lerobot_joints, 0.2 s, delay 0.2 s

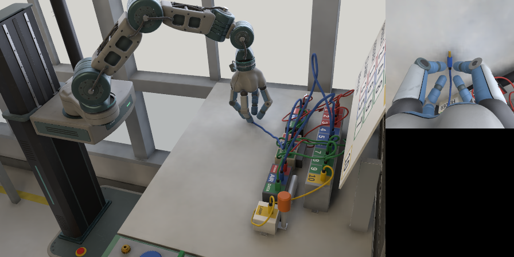R joints 31 -62 40 80 15 57 19, 634 109 902, 11 -10 -99, 99 0 11, 29, tips 0 -24 157, 24 0 158, 0 24 157, -24 0 157. Torso joints 579. Base. Camera 938 -900 1634, -37 72 -59, 92 38 -12
{"j1.pos": 30.5, "j2.pos": -61.7, "j3.pos": 39.5, "j4.pos": 80.4, "j5.pos": 15.4, "j6.pos": 56.9, "j7.pos": 18.6, "grip.pos": 18, "thumb_x.pos": 0.0, "thumb_y.pos": -24.0, "thumb_z.pos": 157.4, "index_x.pos": 24.1, "index_y.pos": 0.0, "index_z.pos": 157.5, "middle_x.pos": 0.0, "middle_y.pos": 24.4, "middle_z.pos": 157.2, "ring_x.pos": -23.9, "ring_y.pos": 0.0, "ring_z.pos": 157.4, "t1.pos": 579.2, "forward.pos": 0.0, "left.pos": 0.0, "turn_left.pos": 0.0}

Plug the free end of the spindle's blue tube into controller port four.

{"j1.pos": 28.1, "j2.pos": -67.5, "j3.pos": 39.1, "j4.pos": 85.8, "j5.pos": 30.4, "j6.pos": 48.9, "j7.pos": 15.2, "grip.pos": 15, "thumb_x.pos": 0.0, "thumb_y.pos": -19.0, "thumb_z.pos": 157.4, "index_x.pos": 19.1, "index_y.pos": 0.0, "index_z.pos": 157.5, "middle_x.pos": 0.0, "middle_y.pos": 20.4, "middle_z.pos": 157.2, "ring_x.pos": -18.9, "ring_y.pos": 0.0, "ring_z.pos": 157.4, "t1.pos": 579.2, "forward.pos": 0.0, "left.pos": 0.0, "turn_left.pos": 0.0}
